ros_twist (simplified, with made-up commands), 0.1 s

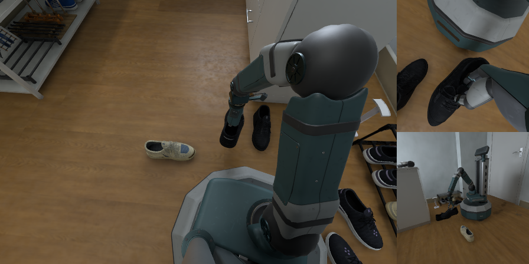R 465 178 259, 60 -4 -80, -80 5 -60, 12, tips 16 36 123, 21 64 125, 5 63 125. Base. Head 20 63. Camera 0 195 948, 43 15 -89, 34 -94 0

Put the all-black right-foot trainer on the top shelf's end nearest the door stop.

twist: {linear: {x: 0.000, y: 0.000, z: 0.000}, angular: {x: 0.00, y: 0.00, z: 0.00}}
gripper: {position: 0.000}
thumb: {thumb_x: 0.000, thumb_y: 0.000, thumb_z: 0.000}
index: {index_x: 0.000, index_y: 0.000, index_z: 0.000}
middle: {middle_x: 0.000, middle_y: 0.000, middle_z: 0.000}
cmd_vel: {linear: {x: 0.118, y: -0.003}, angular: {z: -0.64}}
head: {pan: 0.00, tilt: 0.00}
